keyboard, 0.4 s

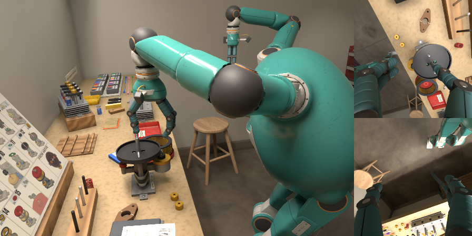R 257 293 1403, 0 100 0, -26 0 -96, 126, tips 0 -75 146, 12 74 147, -12 74 147. L -85 316 715, -1 100 0, -95 -1 30, 73, tips 0 52 146, 12 -39 147, -12 -39 147. Base. Camera 1374, -2 37 93, 100 6 0

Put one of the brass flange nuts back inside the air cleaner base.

L> d30 f49 s24 q33 x24 thumb 0 -12 0 index 0 7 0 middle 0 7 0
